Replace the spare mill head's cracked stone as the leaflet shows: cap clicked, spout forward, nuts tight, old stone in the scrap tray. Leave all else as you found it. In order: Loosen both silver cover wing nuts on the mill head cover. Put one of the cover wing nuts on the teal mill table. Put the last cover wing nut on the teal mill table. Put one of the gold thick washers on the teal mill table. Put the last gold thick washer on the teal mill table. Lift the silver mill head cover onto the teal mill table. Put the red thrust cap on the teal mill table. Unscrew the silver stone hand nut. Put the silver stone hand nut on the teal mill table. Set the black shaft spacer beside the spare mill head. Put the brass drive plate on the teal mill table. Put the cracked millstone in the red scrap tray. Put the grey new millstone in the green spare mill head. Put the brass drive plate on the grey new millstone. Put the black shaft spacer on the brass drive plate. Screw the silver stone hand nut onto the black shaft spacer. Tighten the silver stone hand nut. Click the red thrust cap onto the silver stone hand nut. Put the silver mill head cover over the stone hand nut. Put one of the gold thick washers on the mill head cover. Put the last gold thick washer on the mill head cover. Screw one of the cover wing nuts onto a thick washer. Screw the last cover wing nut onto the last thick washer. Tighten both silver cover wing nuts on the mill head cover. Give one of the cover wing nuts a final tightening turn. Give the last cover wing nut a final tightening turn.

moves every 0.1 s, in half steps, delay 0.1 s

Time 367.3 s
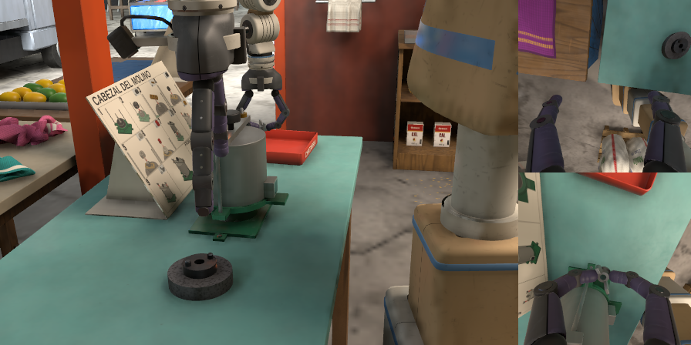C521 R499604570501600500599499487014t500483631i500514631e539501587 L485551378500600500504500600127t500575646i500426647e526473345

R524614530500518503500
R516610520501512502500
R509596511501506502500
R504570502
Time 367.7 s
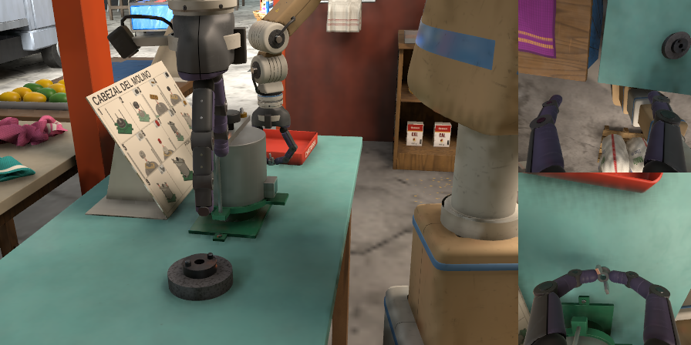C521 R502625575501600500598499478014t500483631i500513631e538511585 L485551378500600500504500600127t500575646i500426647e526473345

R503540498
R500518497
R500504497
hold
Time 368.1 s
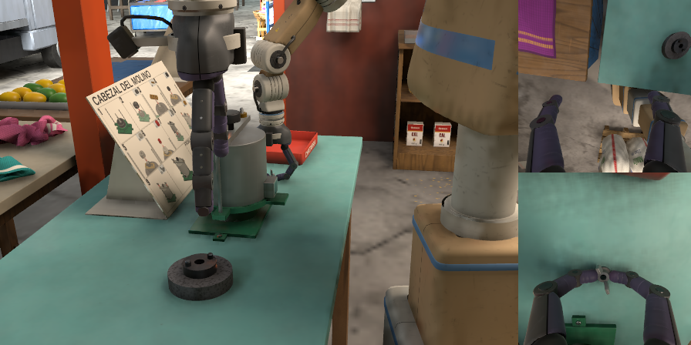C521 R503633575500600500598500478014t500483631i500514631e536519581 L485551378500600500504500600127t500575646i500426647e526473345

hold
Rt500504498i500493497
R502496499t500500501i500499500
R502494499t500498500i500502500
Rt500495500i500505500
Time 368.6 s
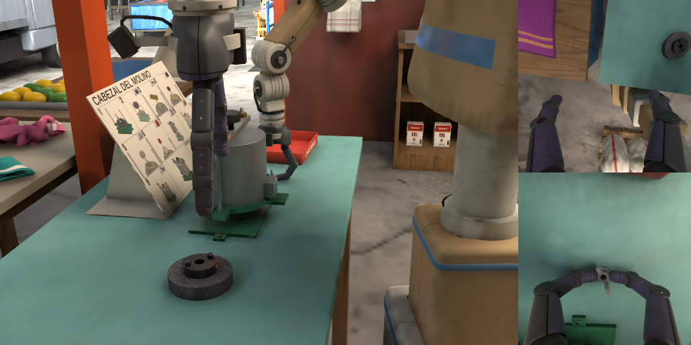C521 R503633575500600500598500478014t500483631i500514631e537519581 L485551378500600500504500600127t500575646i500426647e526473345

R502494499t500491500i500511500
R502490499t500494500
R502466499t500497499
R502436499t500500499i500502499
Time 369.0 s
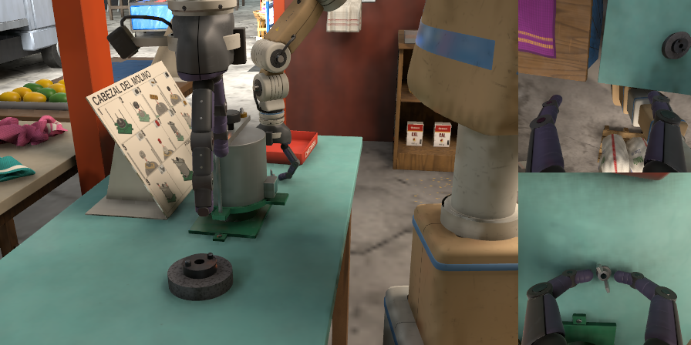C521 R503632575500600500598500478031t500475631i500523631e537517582 L485551378500600500504500600127t500575646i500426647e526473345

R502404499
R502378499e533438535
R503366498
R499362493
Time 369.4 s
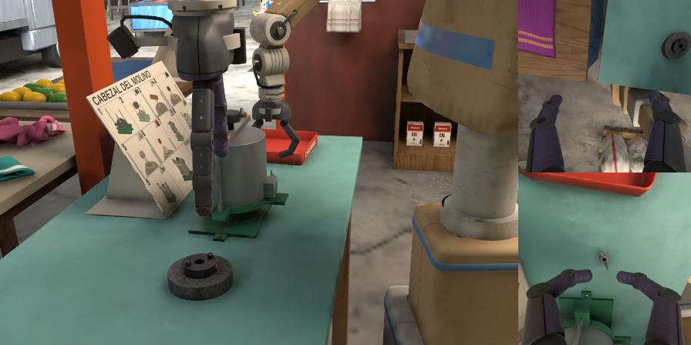C521 R502615575499600500598501478032t500475630i500524630e542508588 L485551378500600500504500600127t500575646i500426647e526473345

R493368475499496498500
R487376454500492497500e487440490
R477392429500488497500e462440471
R467410406500486497500e439436449
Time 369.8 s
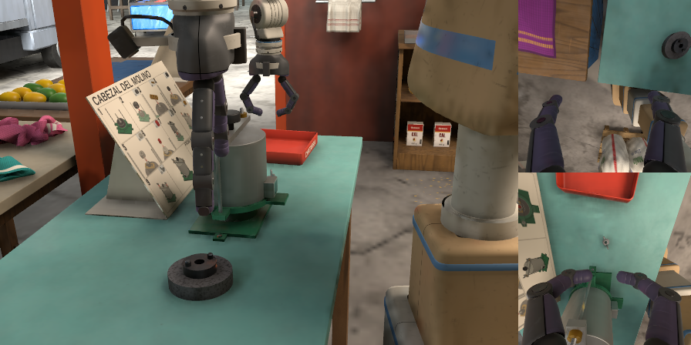C521 R500585569498600500598502482032t500475630i500524630e544493590 L485551378500600500504500600127t500575646i500426647e526473345

R460430389500484497500e425438432
R460444381500482497500e425450422
R458448380499480498500e429458413
R461450383499480498500e438456406
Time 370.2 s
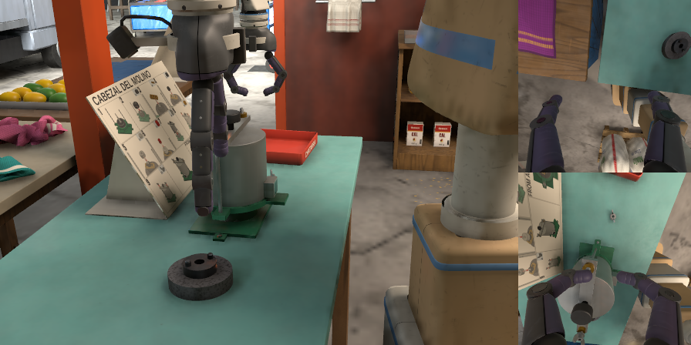C521 R493573549499600501600501492032t500475630i500524630e533484579 L485551378500600500504500600127t500575646i500426647e526473345

R458448380499480498500e444456397
R460452381500482500500
R458460383498482501500
R459476384498482501500
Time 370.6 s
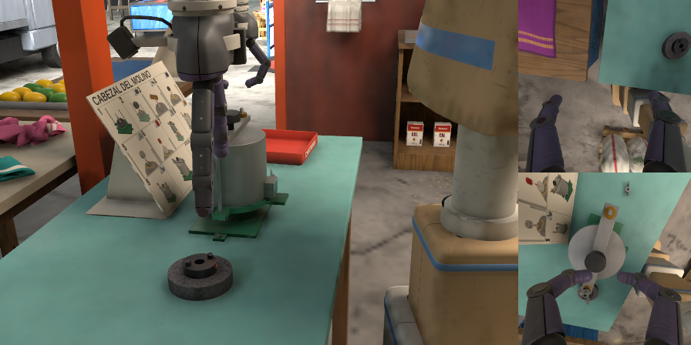C521 R483562522500600501600500507032t500475630i500524630e520474553 L485551378500600500504500600127t500575646i500426647e526473345

R467516404498484501500
R477552429498488501500
R487562462498492501500
R496552488
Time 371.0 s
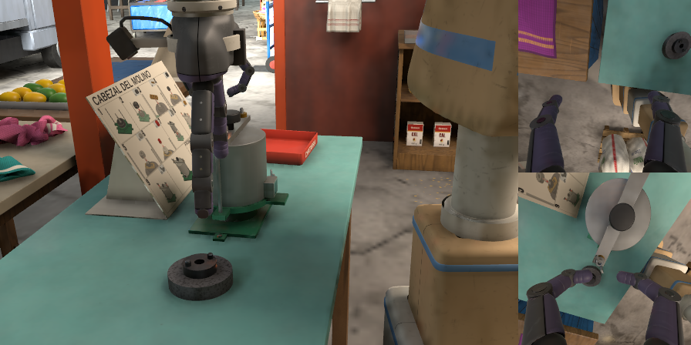C521 R476567503501600500598499517032t500475630i500524630e514480537 L485551377500600500504500600127t500575646i500426647e526473345

R501534502
R502518503
R504506502
R504502502
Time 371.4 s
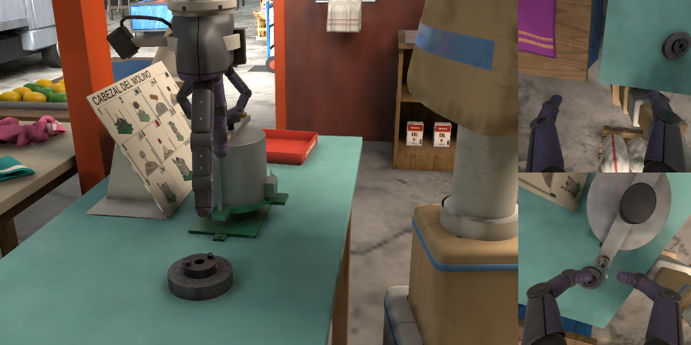C521 R475574502500600500598500518032t500475630i500524630e513483537 L485551378500600500504500600127t500575646i500426647e526473345

hold
hold
hold
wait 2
R504498505
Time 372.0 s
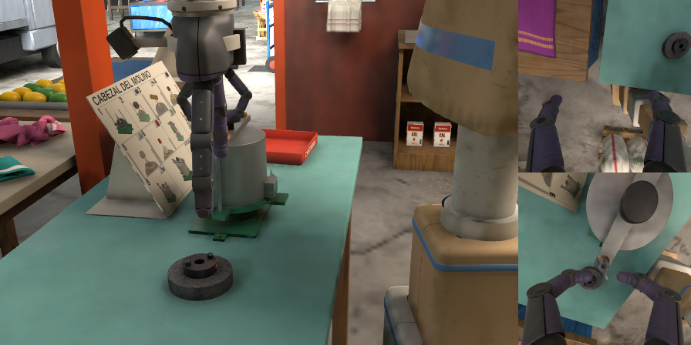C521 R476574502500600500598500518032t500475630i500524630e513483537 L485551377500600500504500600127t500575646i500426647e526473345

hold
hold
hold
R504516502500506500500
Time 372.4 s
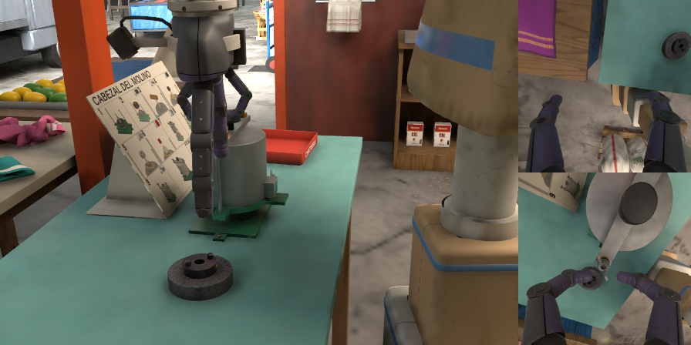C521 R476574503500600500598500518032t500475630i500524630e513483538 L485551377500600500504500600127t500575646i500426647e526473345

R501536502500510500500
R501540502500508500500
R504530502
R504514502
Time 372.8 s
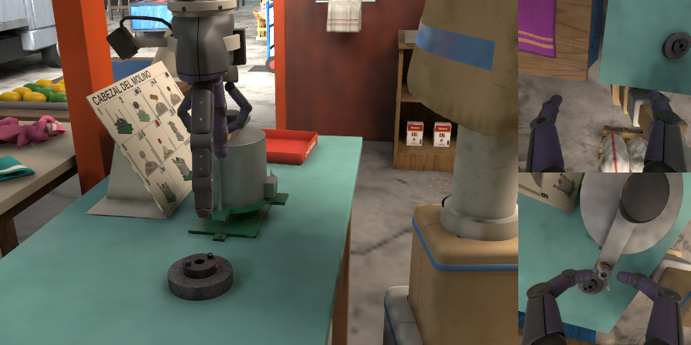C521 R475582503500600500599500513032t500475630i500524630e512489537 L485551377500600500504500600127t500575646i500426647e526473345

R504504502
hold
hold
Rt500506500i500495500
hold
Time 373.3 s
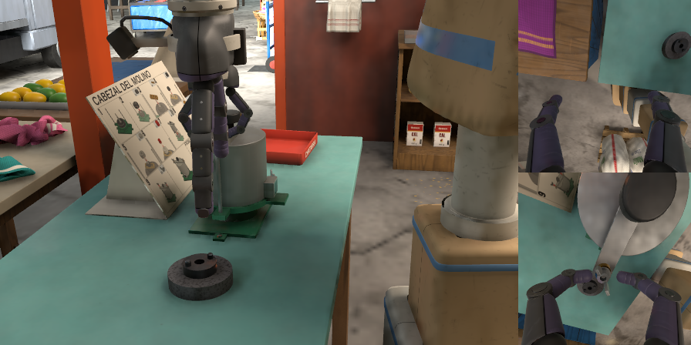C521 R476582502500600500599500513032t500475630i500524630e512489537 L485551377500600500504500600127t500575646i500426647e526473345

hold
Rt500502500i500495500
Ri500495500
Rt500502500i500495500
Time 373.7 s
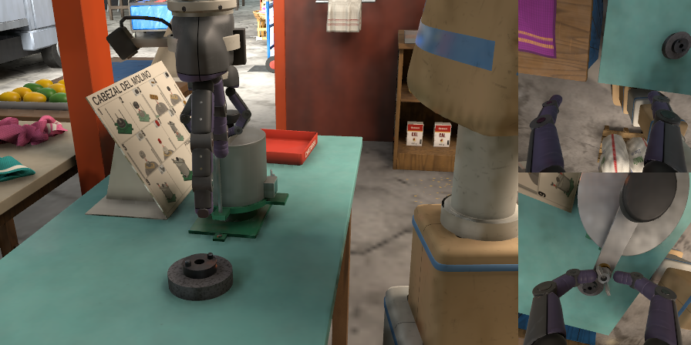C521 R476582502500600500599500513020t500481630i500518630e512489537 L485551377500600500504500600127t500575646i500426647e526473345

Rt500503500i500495500
Rt500499500i500499500
Rt500501499i500496498
Rt500502498
Rt500504498i500495497
Ri500495498
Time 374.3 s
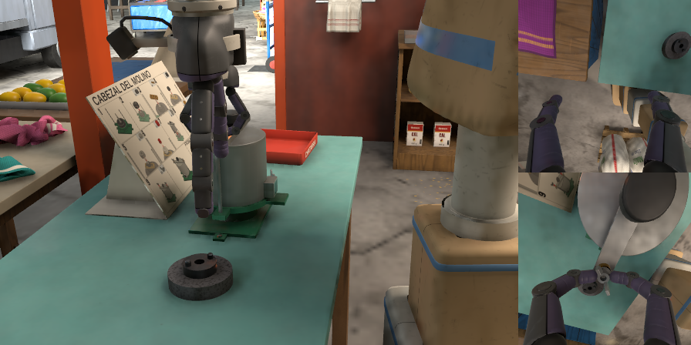C521 R476582502500600500599500513015t500482630i500514630e512489537 L485551377500600500504500600127t500575646i500426647e526473345

hold
Rt500503499
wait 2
R502496503
R502492503
R504480502
R504464502
R503444500
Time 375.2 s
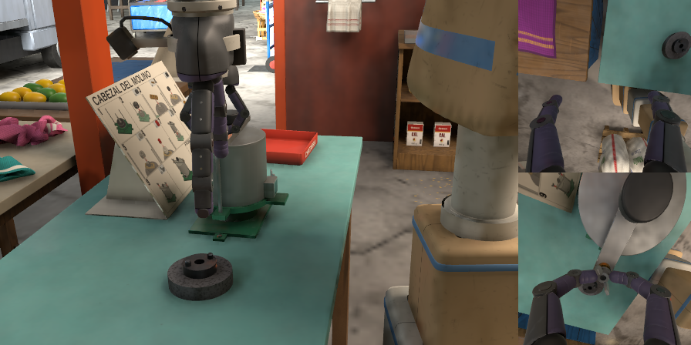C521 R476580503500600500599500514014t500483630i500514630e512487537 L485551377500600500504500600127t500575646i500426647e526473345

R509432508500502500500t500505498i500494497
R536438545500506500500i500493497e521454552
R565458586500512500500t500506497i500492496
R580484610499514498500
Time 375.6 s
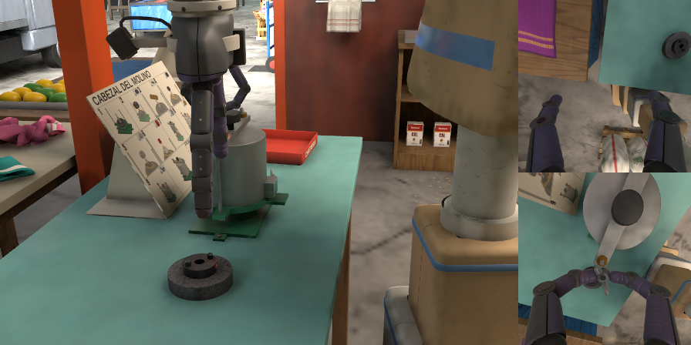C521 R480568508499600500599501511014t500483630i500513630e517478549 L485551377500600500504500600127t500575646i500426647e526473345

R577504617499514498500t500507496i500490495
R569520619500514497500
R562530620500516497500t500508496i500489495
R548542618500516497500e557530582
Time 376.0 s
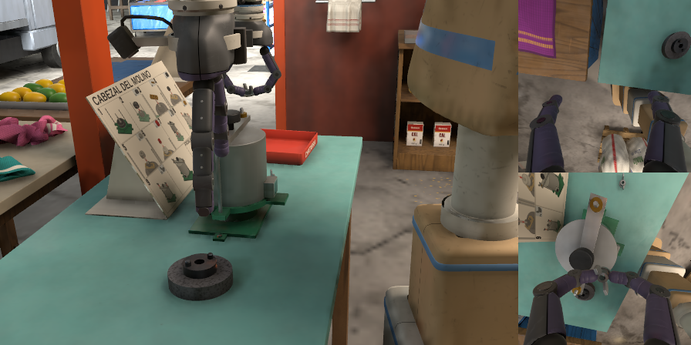C521 R493569529499600500600501502014t500483630i500513630e525479568 L485551378500600500504500600127t500575646i500426647e526473345

R536554617502514499500e555534569
R523566617502512499500e549538556
R511572611500512500500e538550541
R498576606501512502500t500509494i500491496e525556529
